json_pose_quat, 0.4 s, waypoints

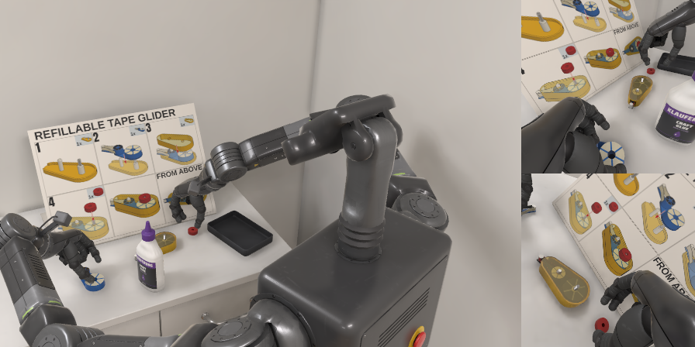R 561 -153 60, 0 0 -100, 98 18 0, 35, tips 15 22 124, 24 72 125, 6 72 125, -10 41 61, -22 39 55. L 583 108 47, -40 -37 -84, -69 72 2, 35, tips 15 -12 124, 15 -81 125, 6 -44 74, -10 -40 66, -21 -39 60. Camera -331 612 894, 56 -65 -51, -73 -68 5
{"right": {"position": [0.561, -0.153, 0.060], "rotation": [0.001, 0.642, 0.767, -0.001], "gripper": 0.035, "thumb": [0.015, 0.022, 0.124], "index": [0.024, 0.072, 0.125], "middle": [0.006, 0.072, 0.125], "ring": [-0.010, 0.041, 0.061], "little": [-0.022, 0.039, 0.055]}, "left": {"position": [0.583, 0.108, 0.047], "rotation": [0.267, 0.360, -0.888, 0.098], "gripper": 0.035, "thumb": [0.015, -0.012, 0.124], "index": [0.015, -0.081, 0.125], "middle": [0.006, -0.044, 0.074], "ring": [-0.010, -0.040, 0.066], "little": [-0.021, -0.039, 0.060]}}

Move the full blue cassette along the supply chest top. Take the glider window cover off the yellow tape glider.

{"right": {"position": [0.560, -0.151, 0.063], "index": [0.024, 0.071, 0.125], "middle": [0.006, 0.071, 0.125], "ring": [-0.010, 0.039, 0.065], "little": [-0.022, 0.040, 0.058]}, "left": {"position": [0.583, 0.107, 0.047], "little": [-0.022, -0.039, 0.060]}}
